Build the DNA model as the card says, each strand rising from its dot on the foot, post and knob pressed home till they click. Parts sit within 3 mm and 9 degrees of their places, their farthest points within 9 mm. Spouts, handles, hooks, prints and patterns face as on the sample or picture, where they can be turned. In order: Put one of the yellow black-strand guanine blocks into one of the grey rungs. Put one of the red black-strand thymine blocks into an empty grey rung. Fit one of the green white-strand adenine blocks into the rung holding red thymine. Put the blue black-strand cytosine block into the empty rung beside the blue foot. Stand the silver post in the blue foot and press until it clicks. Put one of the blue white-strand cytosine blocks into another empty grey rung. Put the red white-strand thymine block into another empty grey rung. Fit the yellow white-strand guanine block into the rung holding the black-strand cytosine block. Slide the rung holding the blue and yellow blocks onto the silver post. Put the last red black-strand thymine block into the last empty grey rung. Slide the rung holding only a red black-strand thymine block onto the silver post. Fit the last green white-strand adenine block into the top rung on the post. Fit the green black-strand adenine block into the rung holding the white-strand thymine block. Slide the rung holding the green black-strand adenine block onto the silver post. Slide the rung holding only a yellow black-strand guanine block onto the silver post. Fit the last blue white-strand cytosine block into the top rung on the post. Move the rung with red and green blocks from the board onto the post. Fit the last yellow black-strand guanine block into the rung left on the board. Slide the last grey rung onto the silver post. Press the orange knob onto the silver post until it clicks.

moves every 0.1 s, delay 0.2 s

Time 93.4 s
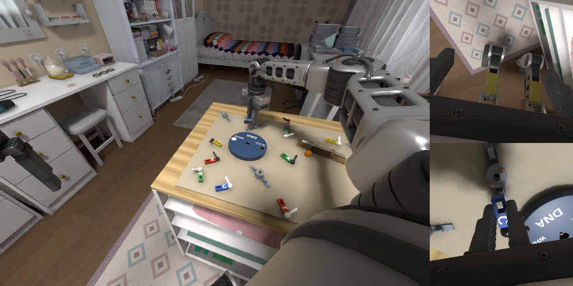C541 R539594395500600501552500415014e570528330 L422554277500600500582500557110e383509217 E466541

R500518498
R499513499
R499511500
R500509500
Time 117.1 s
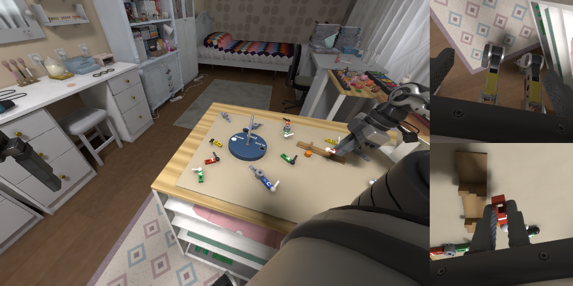C541 R609593348473595513455499411014e617529270 L422553277500600500582500557110e383509217 E466541

R542500528500539500500e497499519
R539501526500536499500e496499521
R532501521500530499500e496499519
R523500515500521499500e496499515
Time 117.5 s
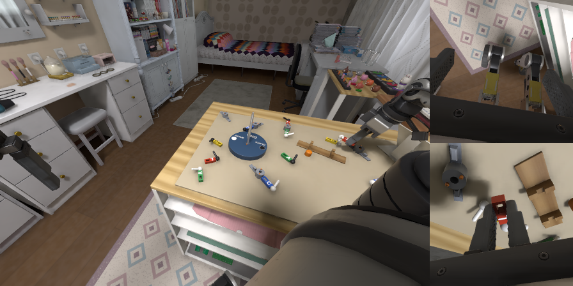C541 R628592360485595526412499452014e616529279 L422553277500600500582500557110e383509217 E466541

R514500509500512499500e497499510
R505500504500505500500e499500504
Re500500500
R499500500
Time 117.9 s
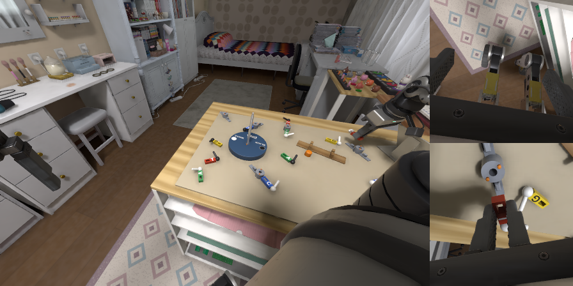C541 R637593366493595529402500478014e614529283 L422553277500600500582500557110e383509217 E466541

hold
hold
R499512500500499499500
R498522500
R499520500
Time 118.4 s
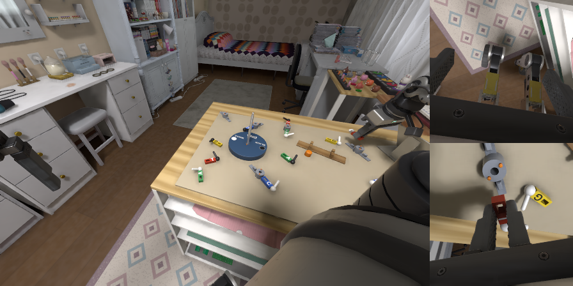C541 R636593366493595529402500478014e614529284 L422553277500600500582500557110e383509217 E466541

R500513500
R500510500
R500509500
R500506500
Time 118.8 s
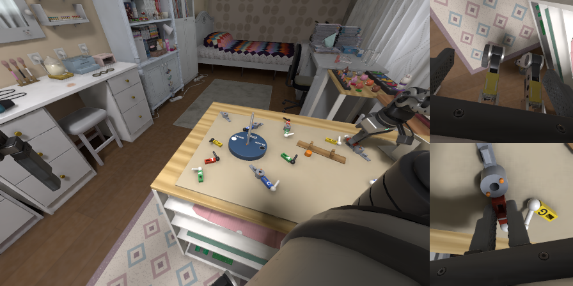C541 R636601366494595529403500478014e614530285 L422553277500600500582500557110e383509217 E466541

hold
hold
R500500500500500500519
hold
hold
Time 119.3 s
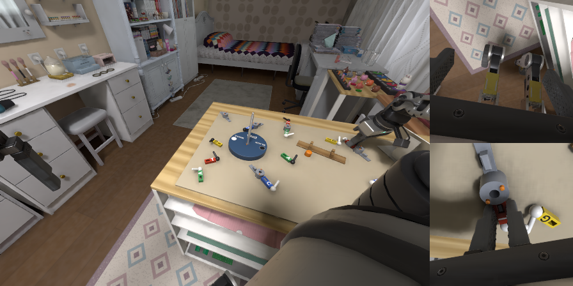C541 R636603366494595529403500478014e614530286 L422553277500600500582500557110e383509217 E466541

hold
hold
hold
R500498500
R500491500
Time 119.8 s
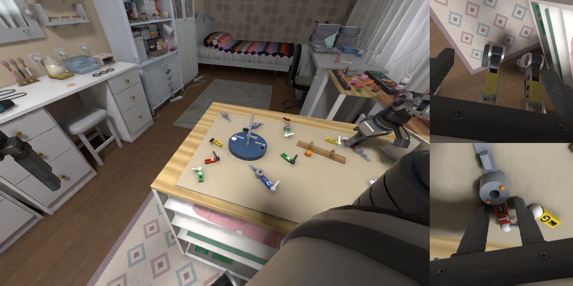C541 R636603366494595529403500478033e614530286 L422553277500600500582500557110e383509217 E466541

R498483500498498500500
R490480502491490497500
R482482506484481494500
R477488509479476491500
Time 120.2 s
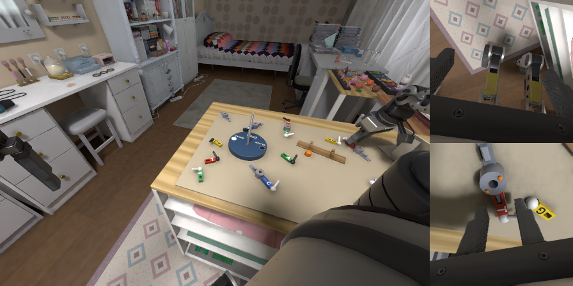C541 R634597366494597523404501471033e613529288 L422553277500600500582500557110e383509217 E466541

R476493509477474488500
R477495509479474487500
R481496508482476487500
R486496506488482489500
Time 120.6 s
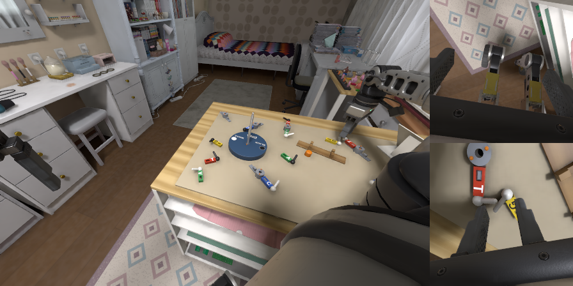C541 R624593370507599491422500437033e603530306 L422553277500600500582500557110e383509217 E466541

R491497505493489492500
R496498503496495495500
R499500501
hold
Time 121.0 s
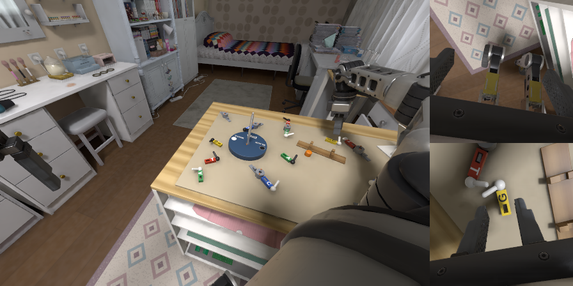C541 R620591372523595481436500424033e597531312 L422553277500600500582500557110e383509217 E466541

hold
R499509500501500501500
R499518499
R500522499
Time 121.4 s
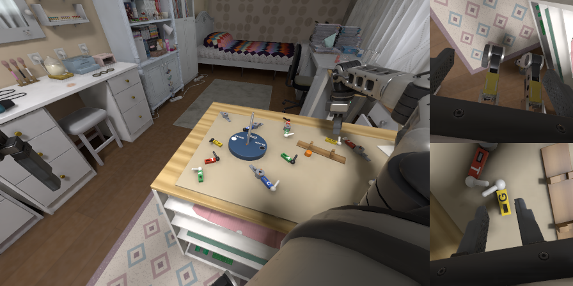C541 R620593372522596481436500423033e597531312 L422553277500600500582500557110e383509217 E466541

R500522500
R500519501
R500514500
R500507500
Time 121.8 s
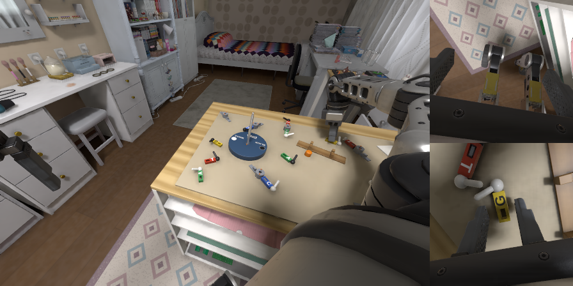C541 R620602372522596481436500424033e596533313 L422553277500600500582500557110e383509217 E466541

Re500496500
hold
hold
R500500499500500500477
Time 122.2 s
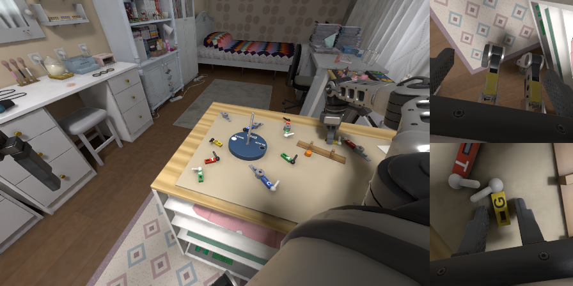C541 R620604372522596481436500423033e595534314 L422553277500600500582500557110e383509217 E466541

hold
R500500500
hold
R500498500
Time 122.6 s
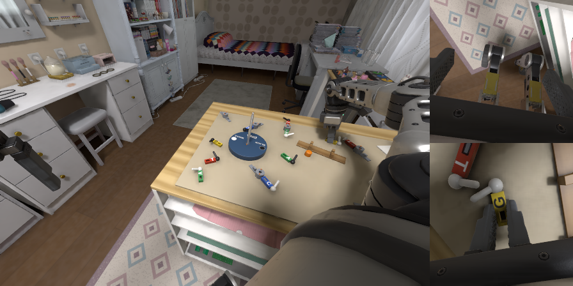C541 R620604372522596481436500423014e595534314 L422553277500600500582500557110e383509217 E466541

R500490500500499500495
R498482501
R487476507500493500500
R473475515500486500500
R460483523500479500500e491495510
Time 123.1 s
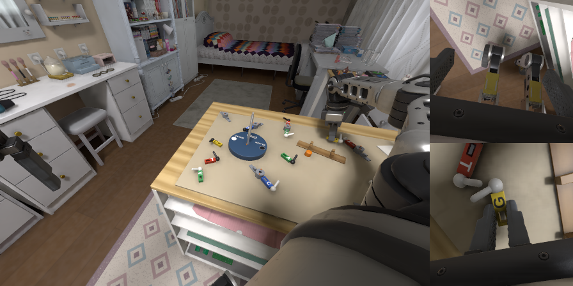C541 R619599373523596482437500422014e597532313 L422553277500600500582500557110e383509217 E466541

R451494528500475500500e484496516
R446499530500473499500
R445500530500472500500
R445501530500471500500
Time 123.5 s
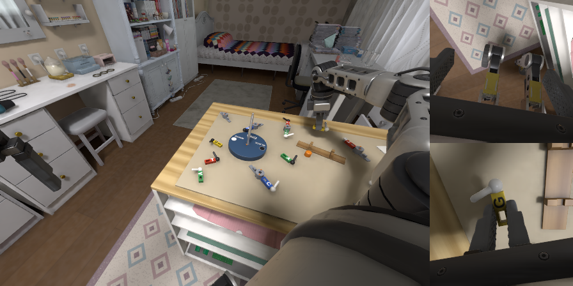C541 R600593383528596490466500406014e590531319 L422554277500600500582500557110e383509217 E466541

R445501530500471500500
R445501531501472500500
R445501530501473500500
R448500528500474500500
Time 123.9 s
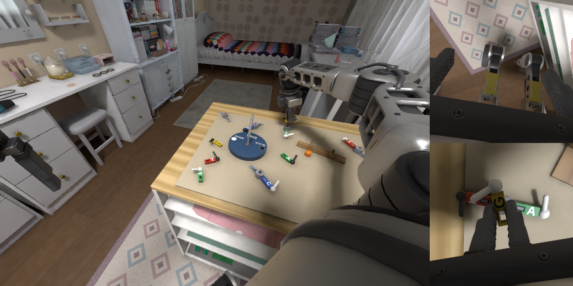C541 R575593397529596503510500401014e576532327 L422553277500600500582500557110e383509217 E466541

R454500526500476500500
R466500519501482500500
R477500512501488500500
R489500506
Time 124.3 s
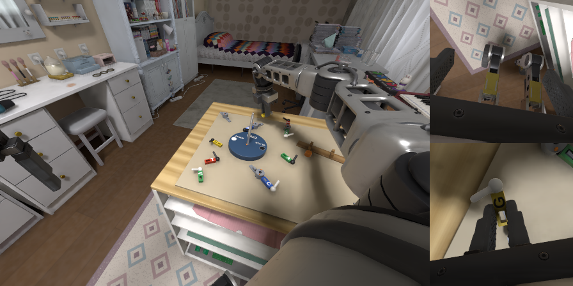C541 R554593409526596513546500411014e560533333 L422553277500600500582500557110e383509217 E466541

R497500502
R500500501500500500500
hold
hold
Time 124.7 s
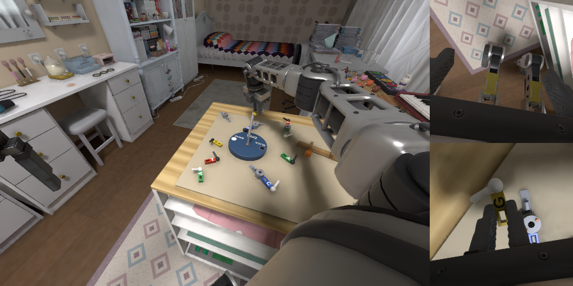C541 R550593411525595516552500415014e557533334 L422553277500600500582500557110e383509217 E466541

R505503491
R510507483
R510509482499499500500
R506509487
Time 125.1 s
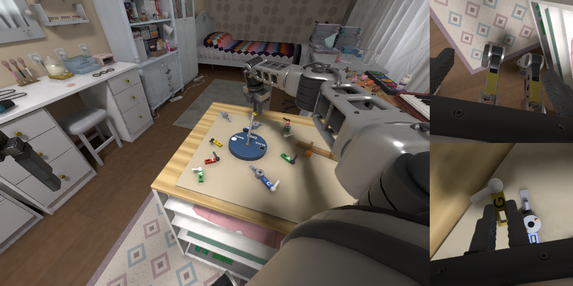C541 R551594408526595516552500415014e564533332 L422553277500600500582500557110e383509217 E466541

R504509492
R503509495
R501509498500500501500
R500510500
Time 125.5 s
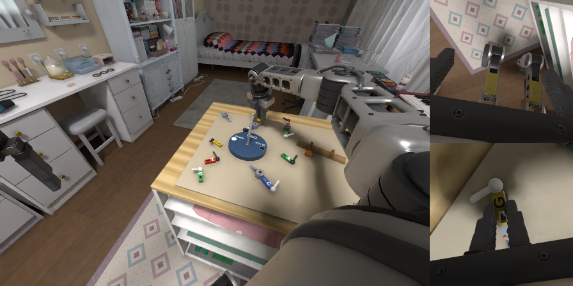C541 R554598403525595515553499415014e569534330 L422553277500600500582500557110e383509217 E466541

R500510500
R500509500
R500506500
hold
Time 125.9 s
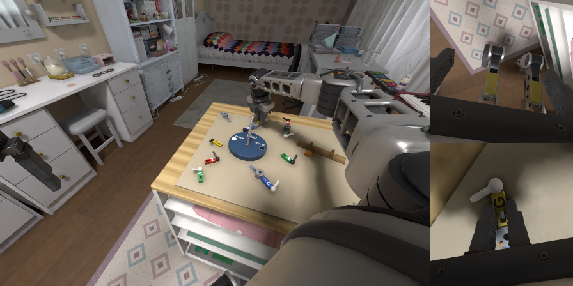C541 R554602403525596515553500415014e569536330 L422553277500600500582500557110e383509217 E466541

hold
hold
R500500501500500500519
hold
hold
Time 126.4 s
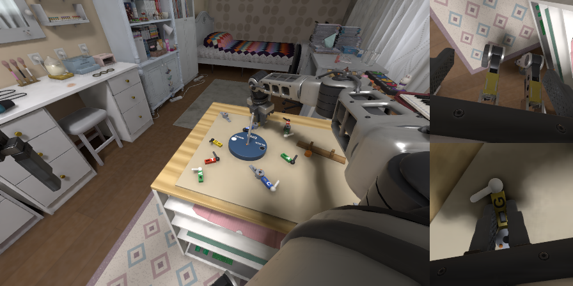C541 R554603403525596515553500415014e569536330 L422553277500600500582500557110e383509217 E466541

hold
R500494499
R500485499500501499500
R497478499503507495500
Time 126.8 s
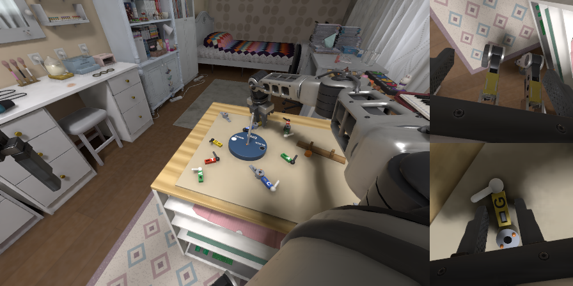C541 R554603403525596515553500415033e569536330 L422553277500600500582500557110e383509217 E466541

R492475496506517488500
R489478494507524482500e471492509
R488484492507526479500e457495511
R490489492505523481500
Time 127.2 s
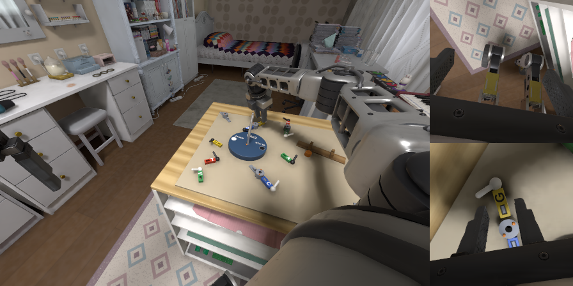C541 R551594402539591515538499407033e563532332 L422553277500600500582500557110e383509217 E466541

R492494494503517486500
R495497496501510492500
R498499498500504497500
hold
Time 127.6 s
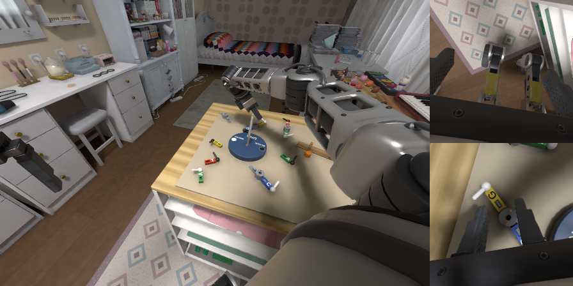C541 R547590399563577505508500400033e547534335 L422554276500600500582500557110e383509217 E466541

hold
hold
R500508500500500500510
R501517499
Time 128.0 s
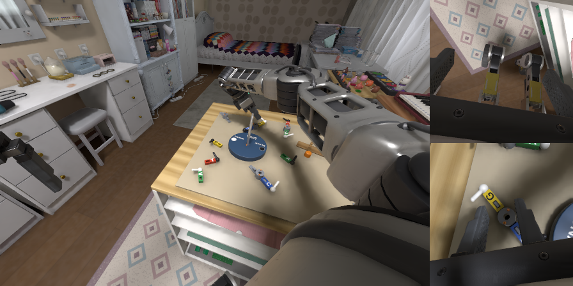C541 R547590399564576504506500400033e546534335 L422554277500600500582500557110e383509217 E466541

R501522500
R500523500
R499519500
R500513500
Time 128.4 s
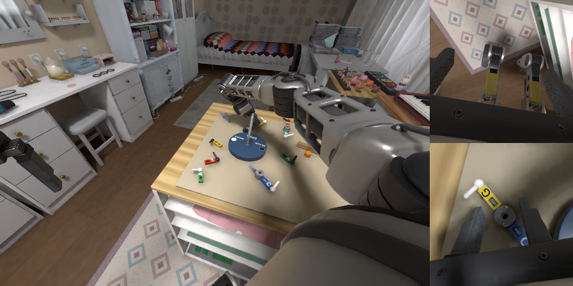C541 R548599399564576504506500400043e544539334 L422554277500600500582500557110e383509217 E466541

R500507500
hold
hold
hold
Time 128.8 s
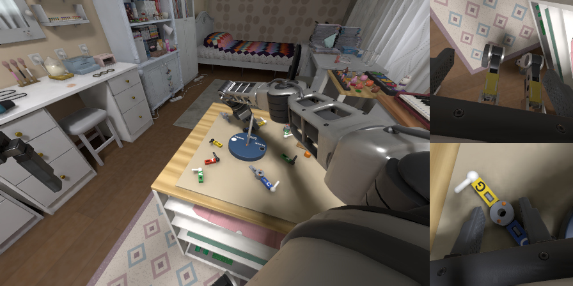C541 R547602399564576504506500400043e542541334 L422554277500600500582500557110e383509217 E466541

R500500500500500500478
hold
hold
hold
R500494500500500500493
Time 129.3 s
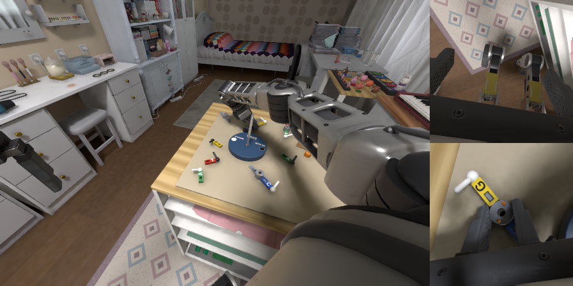C541 R547602399564576504506500400027e542541334 L422554277500600500582500557110e383509217 E466541

R500485500500500500504
R500475498500497500500
R499468495500490500500
R499464491500485500500
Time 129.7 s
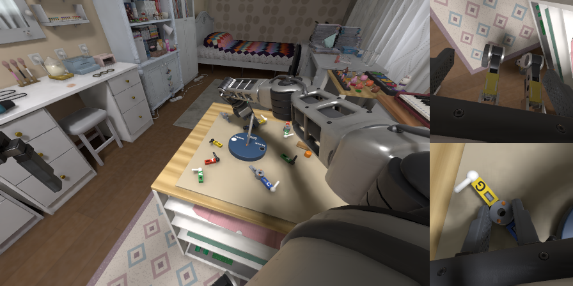C541 R547596398564576505508500400027e546537334 L422554277500600500582500557110e383509217 E466541

R498465487499480500500
R496468484499475500500
R495469482500471500500
R494468479500466500500
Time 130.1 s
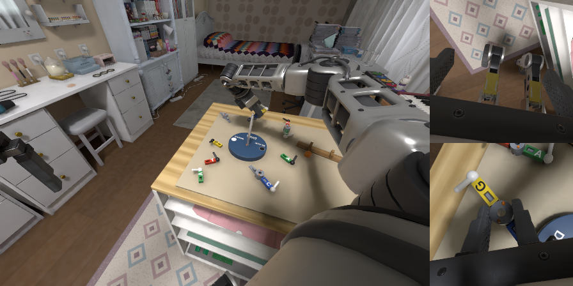C541 R546581393560576524538500407027e566527331 L422554277500600500582500557110e383509217 E466541

R492468476499461500500
R490471475499460500500
R490475474500460500500
R489481473500459500500
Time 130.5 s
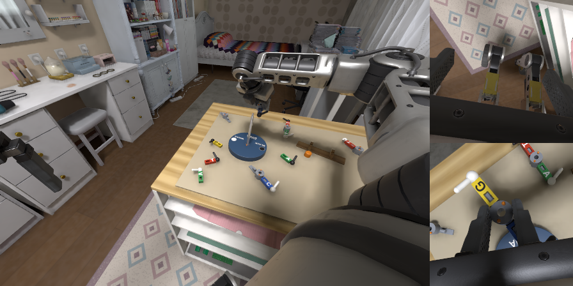C541 R543567383538577552581500441027e587524321 L422554277500600500582500557110e383509217 E466541

R489486472500459500500
R489491471499460500500
R489494470499460500500e529517461
R489497471500462500500e524520462
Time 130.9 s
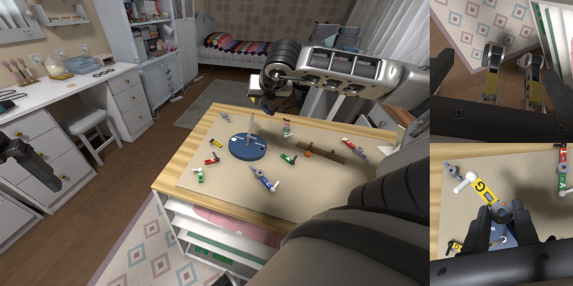C541 R539561371501577564600500499027e603529305 L422554277500600500582500557110e383509217 E466541

R491499474500466500500e518518468
R493500480500475500500
R496501487500484500500
R498500494500492500500
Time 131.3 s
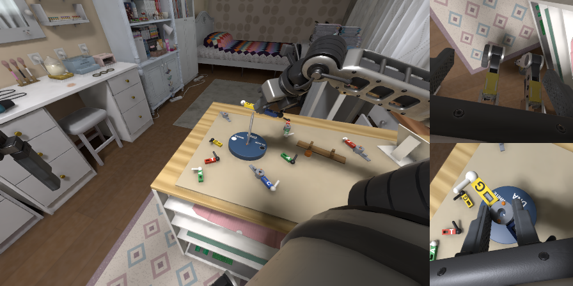C541 R535559359470576557589500547027e611535292 L422553277500600500582500557110e383509217 E466541

hold
hold
R496502509
R492503518
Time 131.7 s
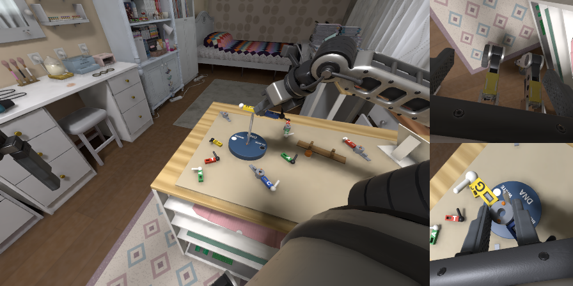C541 R534559358466576555585500553027e612535290 L422553277500600500582500557110e383509217 E466541

R492503518
R495502513
R498502508
R499503505
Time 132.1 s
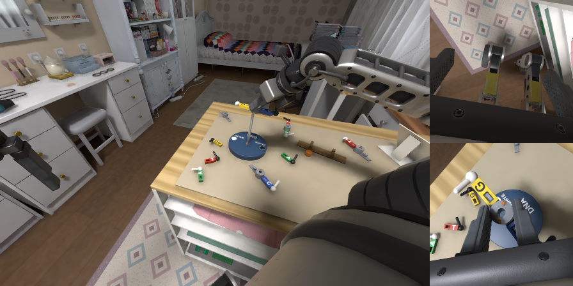C541 R532560364466576555585500553027e609533296 L422553277500600500582500557110e383509217 E466541

R499506502
R499509500
R500511500
R501513500
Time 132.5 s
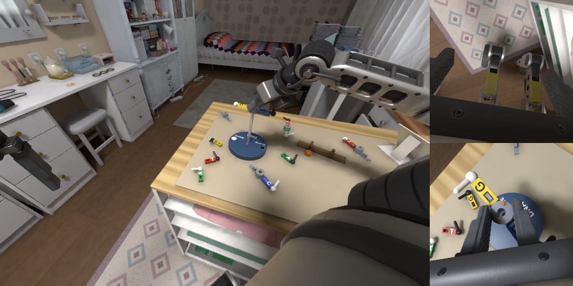C541 R531562366466576555585500553027e609532296 L422553277500600500582500557110e383509217 E466541

R500519500500500501500
R500525500
R500531499
R500534499
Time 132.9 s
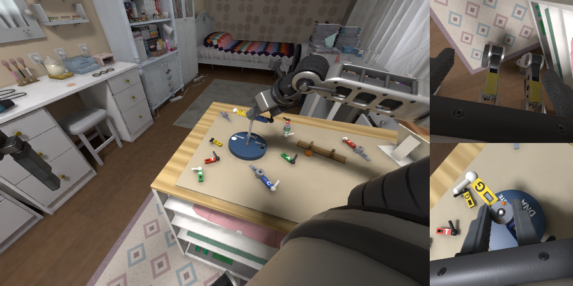C541 R531571366466576555585500553027e610532295 L422553277500600500582500557110e383509217 E466541

R500536500
R500536500
R500532500
R500527499
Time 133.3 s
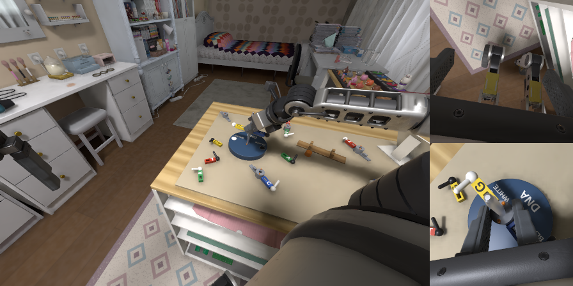C541 R531587366466576555585500553027e609532296 L422553277500600500582500557110e383509217 E466541

R500518499
R500510500
R500506500
R500505500
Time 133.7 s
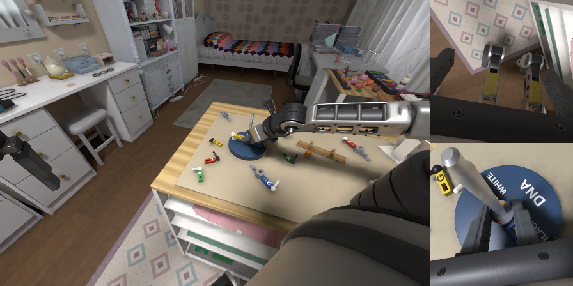C541 R531595366466576555585500553027e608531298 L422553277500600500582500557110e383509217 E466541

hold
hold
R500502500500500500516
hold
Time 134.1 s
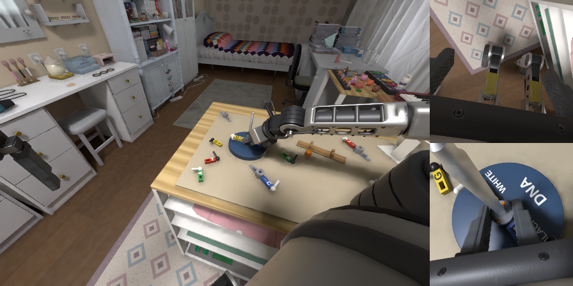C541 R531596366465576555585500553027e608531299 L422553277500600500582500557110e383509217 E466541

hold
R500499500
R501498499
R503492494e505504490
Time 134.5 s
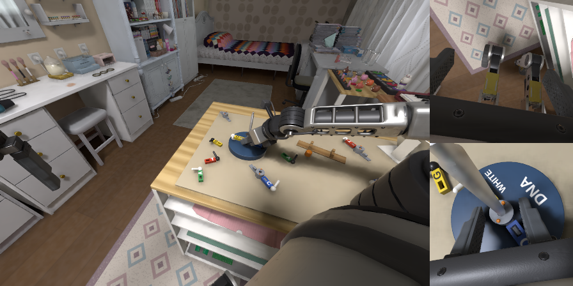C541 R531597366465576555585500553043e608531299 L422553277500600500582500557110e383509217 E466541

R506486488500499500500e509506482
R507481478499495499500e512507474
R502480470497489497500e512502475
R483489474494478495500e501496500
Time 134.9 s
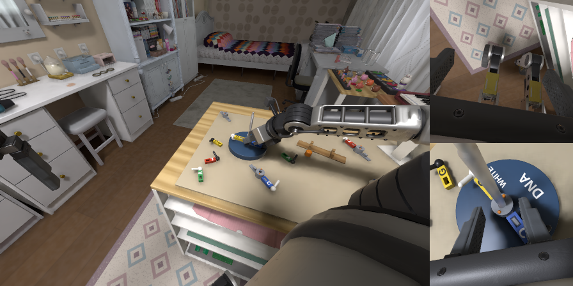C541 R533591360464576554583500555043e611534291 L422553277500600500582500557110e383509217 E466541

R465500482492467493500e486493529
R456504488493463491500
R455504488494462490500
R456504488495462489500
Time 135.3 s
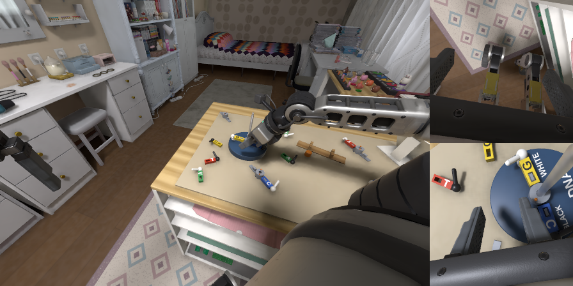C541 R521589351455585528552500585043e607531299 L422553277500600500582500557110e383509217 E466541

R458505489497463488500
R461504490499465489500
R465503492500469491500e454489533
R474503494501476493500
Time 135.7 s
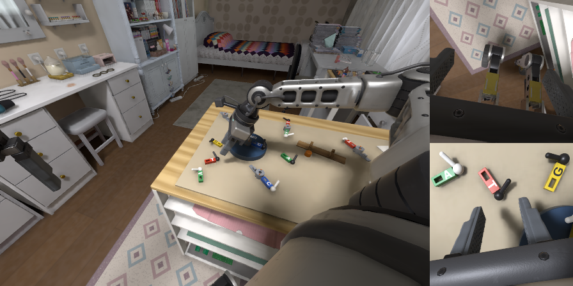C541 R502591346463593499499500600043e588527320 L422553277500600500582500557110e383509217 E466541

R483501497502484495500
R492501498501492498500
R498500500
hold
